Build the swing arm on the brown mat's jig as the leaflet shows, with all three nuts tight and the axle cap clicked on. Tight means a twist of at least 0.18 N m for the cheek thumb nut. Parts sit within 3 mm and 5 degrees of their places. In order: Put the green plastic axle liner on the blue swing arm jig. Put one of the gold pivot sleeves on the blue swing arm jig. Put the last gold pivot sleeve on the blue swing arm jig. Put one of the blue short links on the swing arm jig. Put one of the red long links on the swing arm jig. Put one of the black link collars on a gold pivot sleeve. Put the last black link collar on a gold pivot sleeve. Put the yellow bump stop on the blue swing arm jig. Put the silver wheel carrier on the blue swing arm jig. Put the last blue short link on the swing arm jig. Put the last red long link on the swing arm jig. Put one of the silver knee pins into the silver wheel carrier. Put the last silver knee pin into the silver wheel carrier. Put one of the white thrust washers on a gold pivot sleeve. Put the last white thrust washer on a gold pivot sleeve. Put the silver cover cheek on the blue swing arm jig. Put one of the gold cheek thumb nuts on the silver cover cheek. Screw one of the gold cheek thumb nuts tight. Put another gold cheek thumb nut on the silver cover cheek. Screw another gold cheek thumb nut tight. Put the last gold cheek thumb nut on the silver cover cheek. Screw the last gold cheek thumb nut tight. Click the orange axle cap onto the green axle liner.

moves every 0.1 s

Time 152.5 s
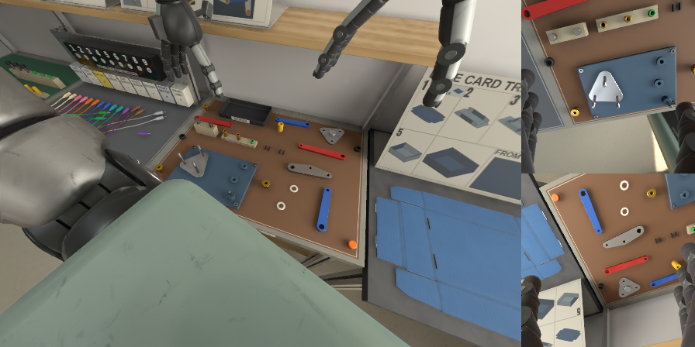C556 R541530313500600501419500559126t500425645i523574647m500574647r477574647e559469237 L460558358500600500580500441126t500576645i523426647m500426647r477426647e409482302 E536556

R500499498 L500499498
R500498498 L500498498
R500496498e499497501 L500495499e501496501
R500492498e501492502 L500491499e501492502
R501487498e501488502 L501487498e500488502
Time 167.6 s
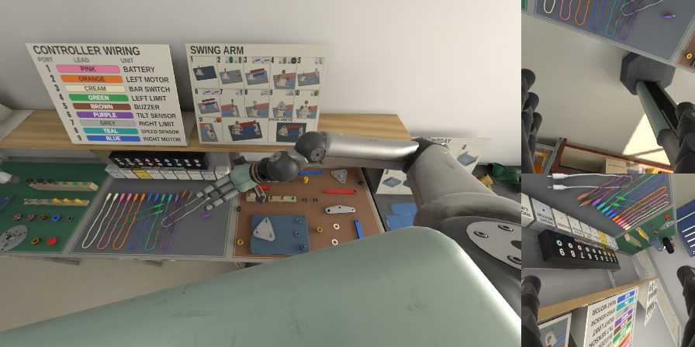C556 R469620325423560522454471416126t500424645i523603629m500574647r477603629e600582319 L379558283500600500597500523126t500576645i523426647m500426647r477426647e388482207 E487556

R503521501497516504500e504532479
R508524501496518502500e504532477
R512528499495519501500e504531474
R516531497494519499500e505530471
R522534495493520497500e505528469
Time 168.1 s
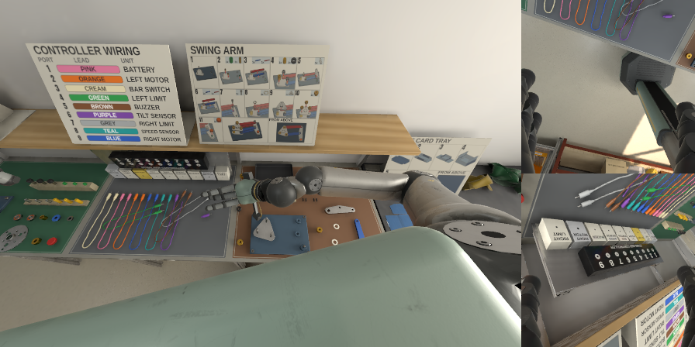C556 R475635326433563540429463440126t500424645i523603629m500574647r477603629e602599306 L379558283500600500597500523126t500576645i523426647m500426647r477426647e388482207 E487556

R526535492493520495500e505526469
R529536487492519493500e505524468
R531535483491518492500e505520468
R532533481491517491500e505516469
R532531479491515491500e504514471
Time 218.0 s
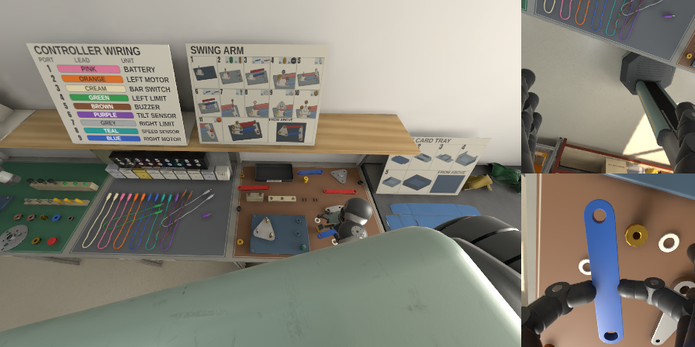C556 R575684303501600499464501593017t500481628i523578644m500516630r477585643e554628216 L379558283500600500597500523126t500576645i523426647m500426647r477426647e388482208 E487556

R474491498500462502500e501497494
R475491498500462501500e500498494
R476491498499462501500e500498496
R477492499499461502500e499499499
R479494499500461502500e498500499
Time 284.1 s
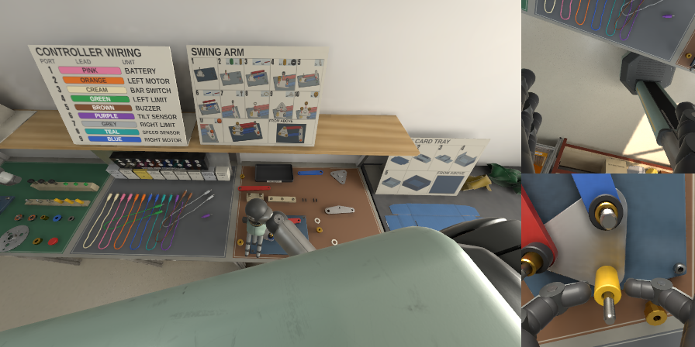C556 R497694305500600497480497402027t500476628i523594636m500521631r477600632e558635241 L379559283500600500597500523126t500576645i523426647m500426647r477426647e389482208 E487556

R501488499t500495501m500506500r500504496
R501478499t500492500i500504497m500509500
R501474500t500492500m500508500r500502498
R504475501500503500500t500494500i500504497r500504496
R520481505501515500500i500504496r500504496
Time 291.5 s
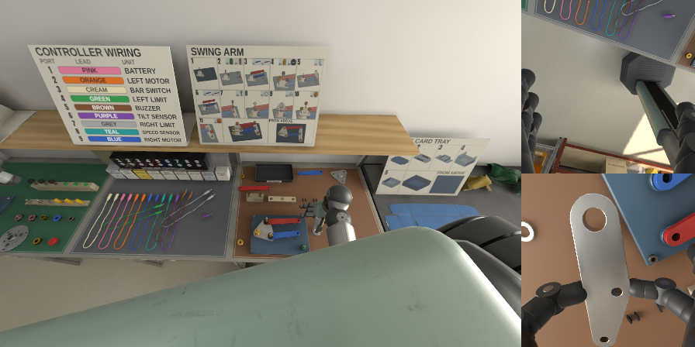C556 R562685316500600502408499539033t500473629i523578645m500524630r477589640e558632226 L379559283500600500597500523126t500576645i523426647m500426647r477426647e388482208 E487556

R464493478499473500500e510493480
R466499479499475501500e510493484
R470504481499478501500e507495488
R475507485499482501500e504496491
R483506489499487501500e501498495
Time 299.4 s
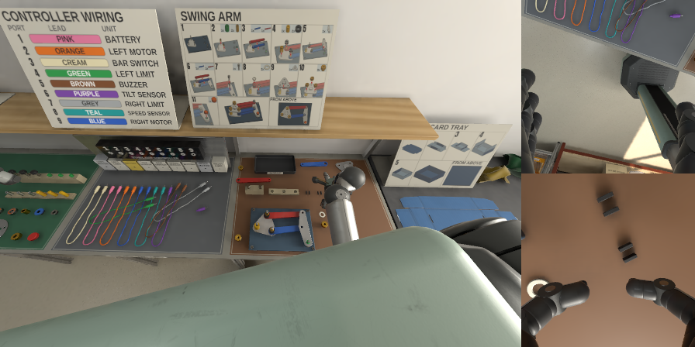C556 R573673341496597522543481588031t500475629i523602629m500523630r477601631e562635243 L379558283500600500597500523126t500576645i523426647m500426647r477426647e388482208 E487556

R523505536500548509500
R505503545499549509500
R491502552498549508500
R484502554498549508500
R482501554499548508500
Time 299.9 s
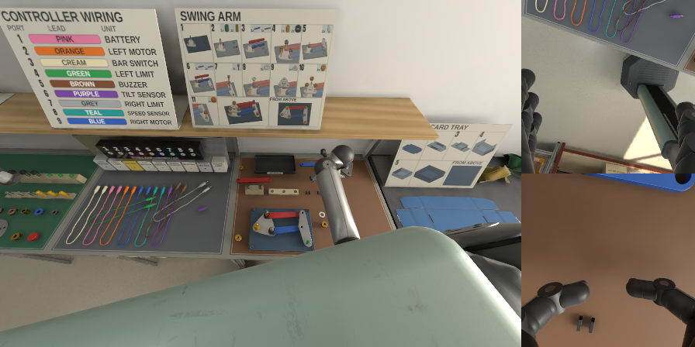C556 R572675367500598521598496518031t500475629i523602629m500523630r477601631e565633271 L379558283500600500597500523126t500576645i523426647m500426647r477426647e388482207 E487556

R481500553499549508500
R484501548499549507500e472477557
R489502541498549507500e470474550
R497503525496549507500e481475540
R505503511495548507500e494479529
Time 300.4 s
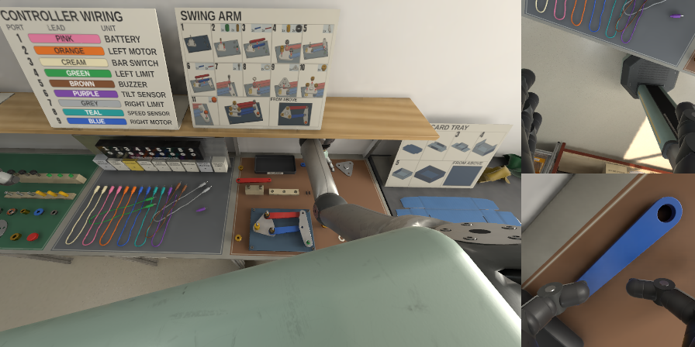C556 R567677387503599513572507431031t500475629i523602629m500523630r477601631e553620299 L379558283500600500597500523126t500576645i523426647m500426647r477426647e389482207 E487556

R510504505494549506500e500482524
R510504503493548505500e501480524
R509504502494541503500e499481522
R507503502496531502500e497482519
R503501501497517501500e498489512
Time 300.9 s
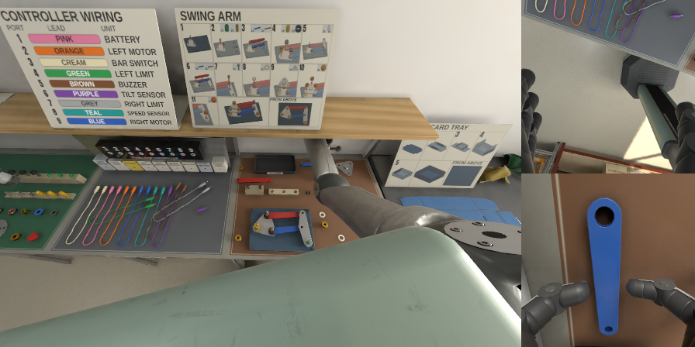C556 R571679389500600501507501400031t500475629i523602629m500523630r477601631e552611311 L379558283500600500597500523126t500576645i523426647m500426647r477426647e388482207 E487556

R501499500499505500500
hold
hold
hold
R500500499500500500500
R500502499
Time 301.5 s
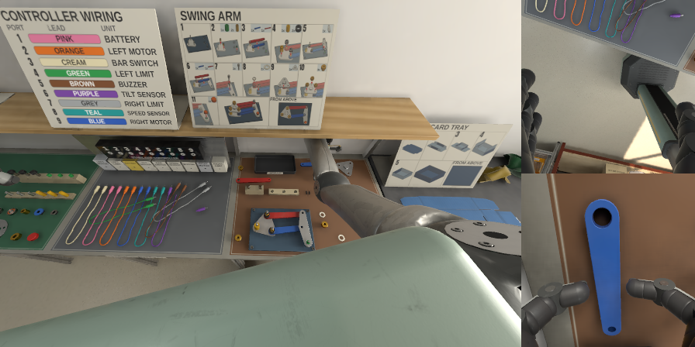C556 R571679389501600500505500400031t500475629i523602629m500523630r477601631e552610312 L379558283500600500597500523126t500576645i523426647m500426647r477426647e388482207 E487556

R499504499
R499505498500501500500
R500505498
R501504499
hold
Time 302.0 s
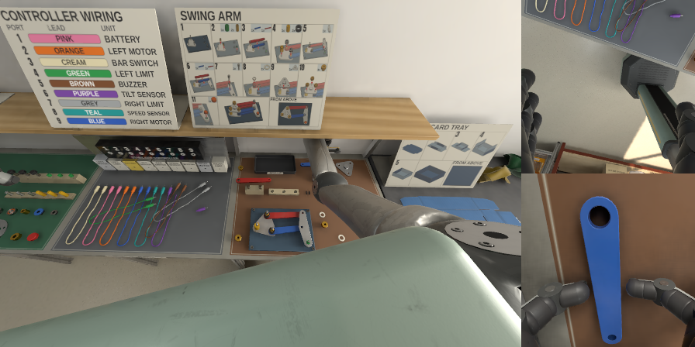C556 R570682389501600500504500400031t500475629i523602629m500523630r477601631e551610312 L379558283500600500597500523126t500576645i523426647m500426647r477426647e388482207 E487556

hold
Rt500502500m500499500r500502498
Rt500505500m500495500
hold
Rm500495500
Rt500503500m500495500
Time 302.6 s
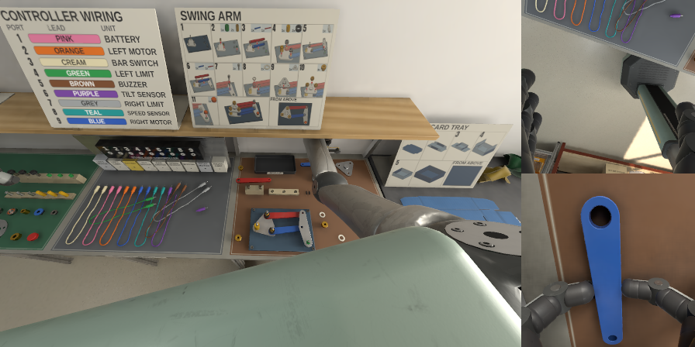C556 R570682389501600500504500400021t500479629i523602629m500518630r477601631e551610312 L379558283500600500597500523126t500576645i523426647m500426647r477426647e388482207 E487556

Rt500498500m500498500
Rt500503498i500498502m500492496r500501499
Rt500509495i500496504m500483490r500498502
Rt500515492i500494505m500477485r500495504
Ri500494505m500479487r500492506
R501499499501500500500t500516492i500494505m500477486
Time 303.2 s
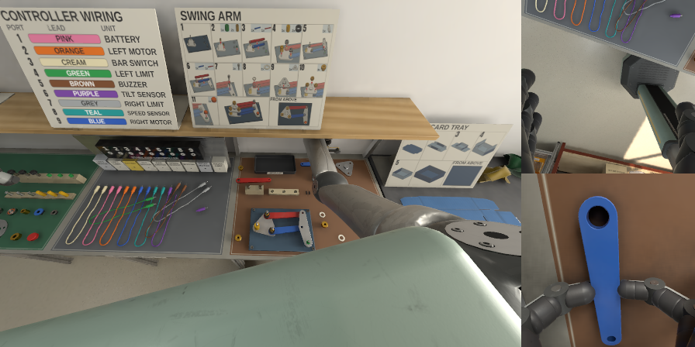C556 R570682389501600500504500400018t500480628i523599633m500516629r477599633e551610312 L379558283500600500597500523126t500576645i523426647m500426647r477426647e388482207 E487556

Ri500494505
Ri500494505r500494505
Ri500492506r500494505
hold
Rm500476484r500492506
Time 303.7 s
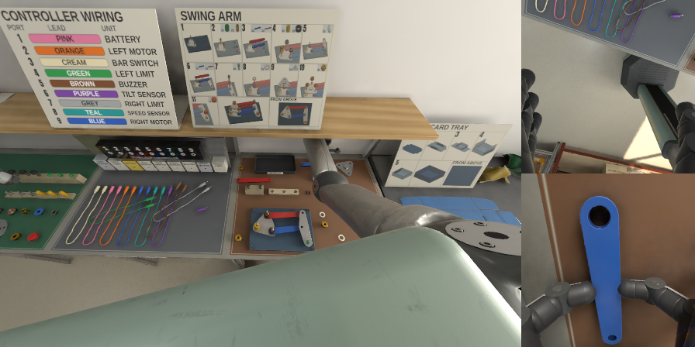C556 R570682389501600499504499400017t500481628i523596635m500516630r477596635e551609313 L379558283500600500597500523126t500576645i523426647m500426647r477426647e388482207 E487556

R500500500
R500499500
R501499500
R501498500
R501497500
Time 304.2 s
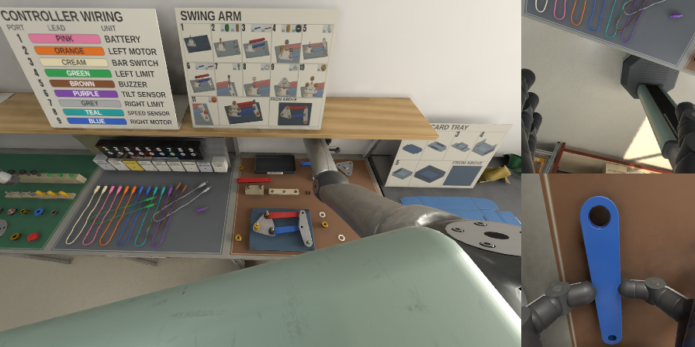C556 R570681389501600499504499400017t500481628i523592638m500516630r477593638e552609313 L379558283500600500597500523126t500576645i523426647m500426647r477426647e388482207 E487556

R501497499
R501496499
R501495499
R501494496501497500500
R500494490501493499500e509511489
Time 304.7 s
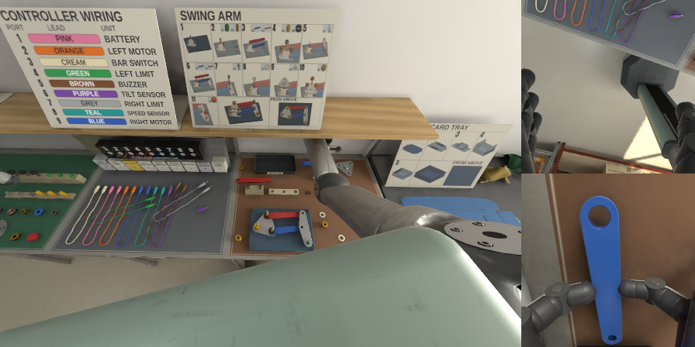C556 R570679388501600501507501400017t500481628i523590639m500516630r477589640e552610311 L379558283500600500597500523126t500576645i523426647m500426647r477426647e388482207 E487556

R500494482501485498500e520521477
R500494474500478497500e532527465
R499494465500471497500e540529455
R498494458499466496500e540525452
R498494455499463495500e538518454
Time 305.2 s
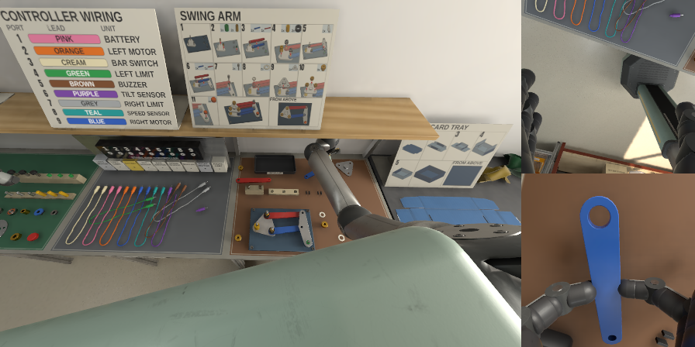C556 R569676372508600503555498416017t500481628i523590639m500516630r477589640e570624291 L379558283500600500597500523126t500576645i523426647m500426647r477426647e388482207 E487556

R498493455498462495500
R498494455497462495500
R498494456497462495500
R499494456496462494500
R499494456495463493500
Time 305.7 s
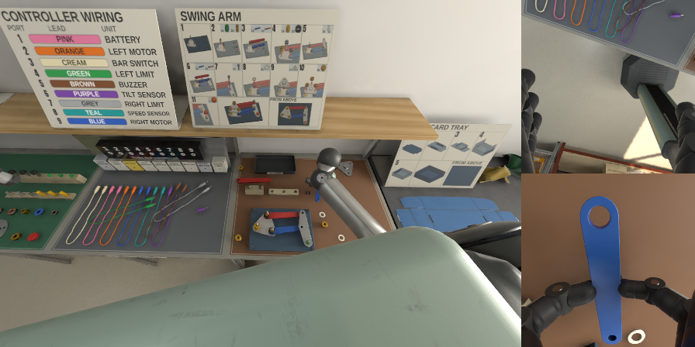C556 R568673348517598507595486474017t500481628i523590639m500516630r477589640e590627269 L379559283500600500597500523126t500576645i523426647m500426647r477426647e388482207 E487556

R498494456495463494500
R496494457495464495500
R492493458495466495500
R488492460495468496500
R484491463495471498500e519489485
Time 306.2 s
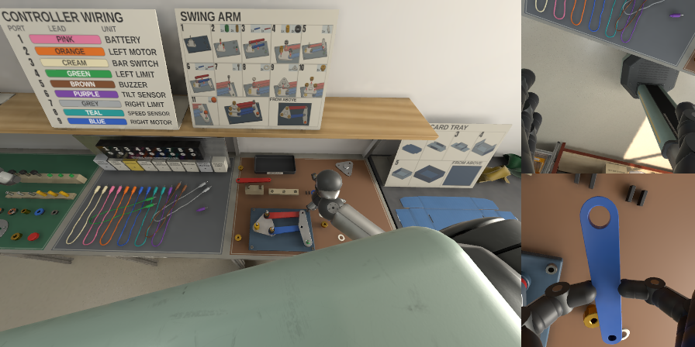C556 R564670325521597511589477538017t500481628i523590639m500516630r477589640e604622254 L379559283500600500597500523126t500576645i523426647m500426647r477426647e388482208 E487556

R481491467496474500500e514491489
R481492473497479501500
R484493480498485502500
R489495487498490502500
R494497492499495501500
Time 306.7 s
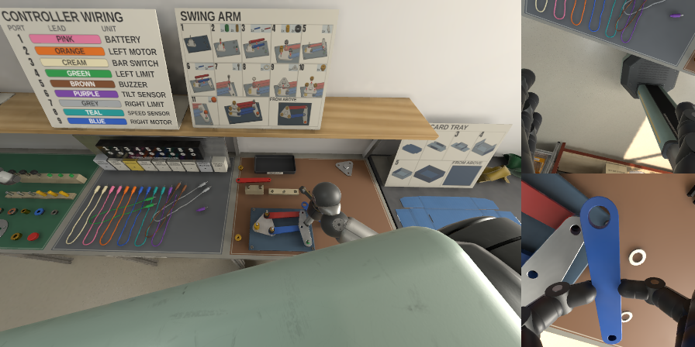C556 R556666314516598512573480565017t500481628i523590639m500516630r477589640e609618249 L379558283500600500597500523126t500576645i523426647m500426647r477426647e388482208 E487556

hold
hold
hold
R500500499 L501498498
Re498496498 L501494498e500495500
R501500499500499500500e496492496 L501490499e500489501
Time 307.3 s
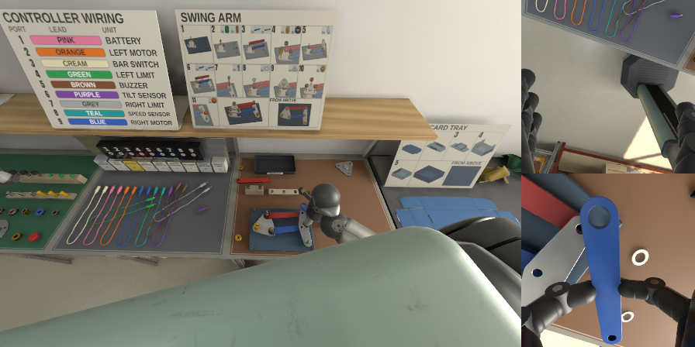C556 R555667314516598512573480566017t500481628i523590639m500516630r477589640e609619249 L379558283500600500597500523126t500576645i523426647m500426647r477426647e388483208 E487556

Re494490493 L501486499e499486501
Re493489492 L501484499e499485501
R500499499e493489493 L500484499e499484501
Re493490493 L500486499e500486501
Re495493495 L501490499e500490501
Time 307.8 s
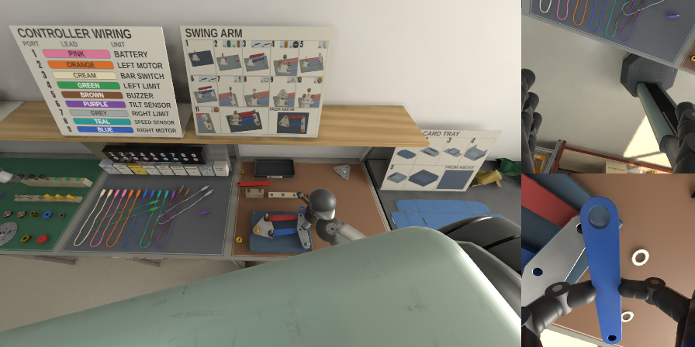C556 R555675314516598512572480566017t500481628i523590639m500516630r477589640e606621245 L379558283500600500597500523126t500576645i523426647m500426647r477426647e388483208 E487556

R501499499 L501494499e500495500
hold
hold
R497498498500497501500 L501499498
R493496496499493501500
